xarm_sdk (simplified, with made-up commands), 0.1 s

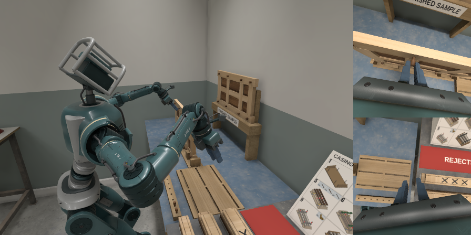R 405 -401 296, 42 -11 -90, 5 -99 14, 22. L 593 307 280, 60 -16 -78, -26 -97 0, 12. Base. Camera -16 -929 692, 42 85 -33, 89 -45 -3
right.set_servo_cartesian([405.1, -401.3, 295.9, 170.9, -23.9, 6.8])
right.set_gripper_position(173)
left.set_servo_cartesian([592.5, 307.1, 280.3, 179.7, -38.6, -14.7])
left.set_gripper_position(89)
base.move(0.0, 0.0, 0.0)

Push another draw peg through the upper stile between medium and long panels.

right.set_servo_cartesian([405.2, -401.4, 295.9, 170.9, -23.9, 6.8])
left.set_servo_cartesian([600.4, 304.6, 280.3, 179.7, -38.6, -14.7])
left.set_gripper_position(0)
base.move(0.1, 0.2, 0.0)
